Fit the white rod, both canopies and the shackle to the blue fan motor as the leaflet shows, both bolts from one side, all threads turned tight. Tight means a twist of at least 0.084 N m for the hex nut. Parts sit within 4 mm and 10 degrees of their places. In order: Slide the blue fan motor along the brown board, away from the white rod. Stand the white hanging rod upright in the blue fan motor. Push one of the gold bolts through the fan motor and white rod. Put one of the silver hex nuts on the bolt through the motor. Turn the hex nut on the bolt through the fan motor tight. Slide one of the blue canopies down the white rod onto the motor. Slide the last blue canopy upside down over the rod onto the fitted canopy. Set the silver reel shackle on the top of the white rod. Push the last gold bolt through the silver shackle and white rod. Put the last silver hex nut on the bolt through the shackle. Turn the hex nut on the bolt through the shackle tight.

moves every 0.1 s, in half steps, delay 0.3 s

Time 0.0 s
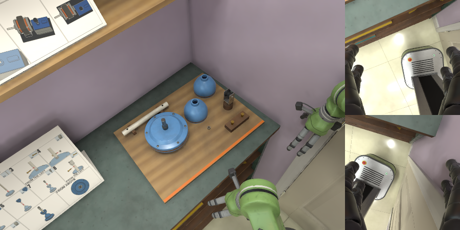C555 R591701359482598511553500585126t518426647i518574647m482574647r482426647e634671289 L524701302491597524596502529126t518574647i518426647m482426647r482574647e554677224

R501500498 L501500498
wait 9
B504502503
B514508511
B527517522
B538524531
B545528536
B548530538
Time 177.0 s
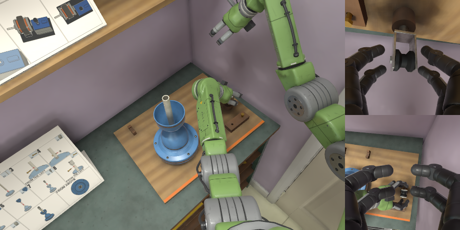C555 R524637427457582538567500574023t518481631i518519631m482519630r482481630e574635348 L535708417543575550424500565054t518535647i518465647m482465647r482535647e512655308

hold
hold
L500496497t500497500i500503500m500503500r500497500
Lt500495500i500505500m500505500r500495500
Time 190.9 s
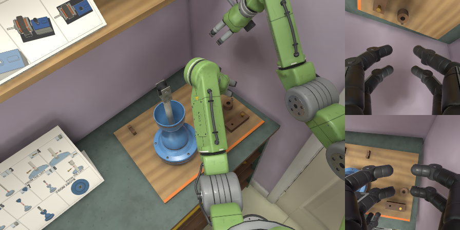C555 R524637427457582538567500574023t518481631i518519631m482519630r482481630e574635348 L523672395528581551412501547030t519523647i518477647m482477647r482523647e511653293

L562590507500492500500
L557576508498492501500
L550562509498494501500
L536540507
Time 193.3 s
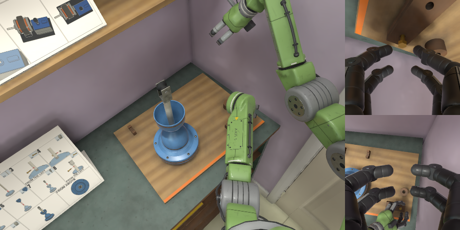C555 R524637427457582538567500574023t518481631i518519631m482519630r482481630e574635348 L548715401521583552407500538030t519523647i518477647m482477647r482523647e523662292

hold
L500498497
Lt500497500i500503500m500503500r500497500
Lt500495500i500505500m500505500r500495500
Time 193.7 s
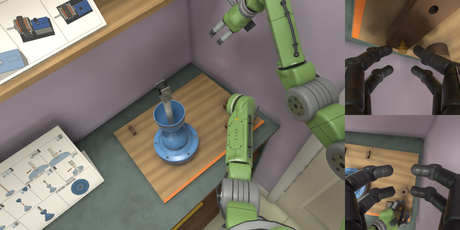C555 R524637427457582538567500574023t518481631i518519631m482519630r482481630e574635348 L549718402521583552407500538030t519523647i518477647m482477647r482523647e523662293

Li500505500r500494500
Lt500495500i500505500m500505500r500494500
Lt500495500i500505500m500505500r500494500
Lt500495500i500505500m500505500r500494500
Lt500495500i500505500m500505500r500494500
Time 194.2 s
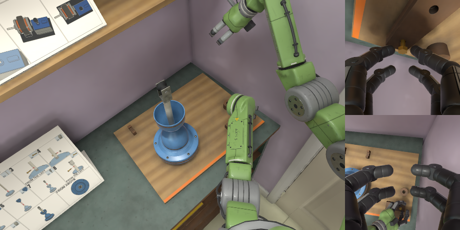C555 R524637427457582538567500574023t518481631i518519631m482519630r482481630e574635348 L549718402521583552407500538022t519519646i518481647m482481647r482519647e523662293

Lt500495500i500505500m500505500r500494500
Lt499500500i500501500m500505500r500494500
Lm500505500r500494500
Li500500499m500505500
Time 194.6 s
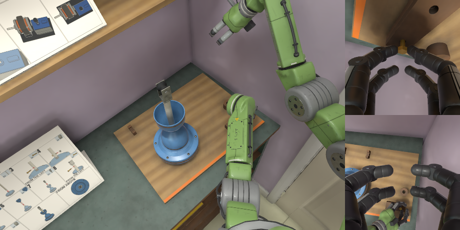C555 R524637427457582538567500574023t518481631i518519631m482519630r482481630e574635348 L549718402521583552407500538011t519513647i518486647m482487647r482511647e523662293

Lt500498499i500503499m500501499r500498499
Lt500487494i500519492m500516491r500483490
Lt501476488i500533481m500531480r500468479
Lt500470482i500542471m500539471r500461469
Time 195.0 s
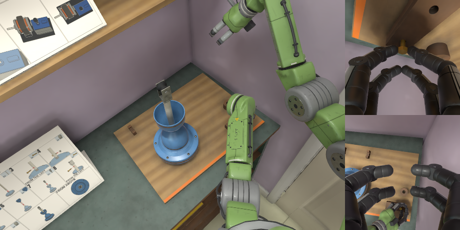C555 R524637427457582538567500574023t518481631i518519631m482519630r482481630e574635348 L549718402521583552407500538012t518514647i518486647m482492647r482506647e523662293

hold
Li500540472
hold
hold
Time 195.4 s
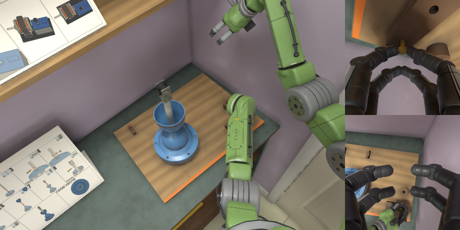C555 R524637427457582538567500574023t518481631i518519631m482519630r482481630e574635348 L549718402521583552407500538007t518511646i518489646m482494645r482503645e523662293

R502512496504494492500 L500472497
R505528496508484484500 L499448496
R510552497513472474500 L497434492502494493500
R514576499517462466500 L493432485502486486500
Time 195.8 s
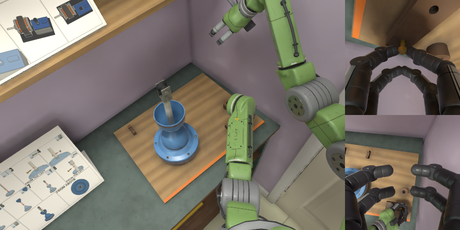C555 R524637427457582539567500575023t518481631i518519631m482519630r482481630e574635348 L549718402521583552407500538006t518510646i518488646m482494645r482503645e523662293

R516586498517454461500e496552495 L485430471501476472500
R519590498516452459500 L477428457502466458500
R519592498513450459500 L468430449502462450500
R519590498513450459500 L462430446500464449500
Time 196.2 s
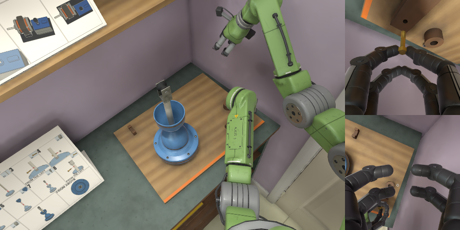C555 R526651427466586538545479587023t518481631i518519631m482519630r482481630e574640347 L548704400524580555405507531006t518510646i518488646m482494645r482503645e522661290

R519590498512450460500 L457436442499466447500
R520590500509450460500 L451440442497470444500
R521590501507448461500 L447444442494472444500
R520590502505448461500 L444446442492474445500
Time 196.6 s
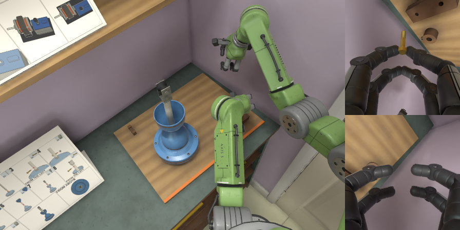C555 R531671428479591537501463593023t518481631i518519631m482519630r482481630e574651345 L541688389535569563409541505006t518510646i518488646m482494645r482503645e517666277

R520590502503448462500 L439448441491478446500
R518588501501448463500 L434452442488480446500
R520588500499446463500 L431456442482480445500
R520586502497446461500 L427458443479482445500
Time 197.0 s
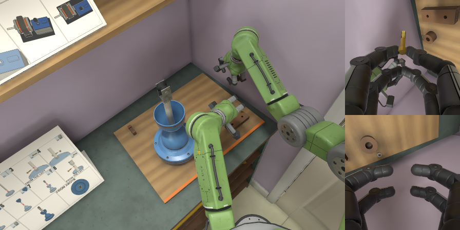C555 R536692428493594535455466583023t518481631i518519631m482519630r482481630e574659343 L530676377547556569434574485006t518510646i518488646m482494645r482503645e513667263

R517580502496450465500 L422462447476484447500
R514570502495456468500 L419466452473486450500
R510550503497468477500 L415468457469486451500
R506530501497480487500 L412472460464486452500
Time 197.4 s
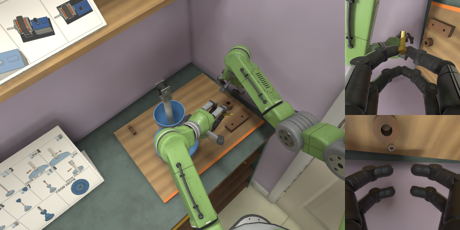C555 R540712429506594532419486557023t518480631i518519631m482519630r482481630e573664342 L514666365557544570471590467006t518510646i518488646m482494645r482503645e511666256

R503512498499490496500 L409478465460486455500
L406482472456484461500
R500498497502500499500 L405486480453484463500
L404490489450482466500
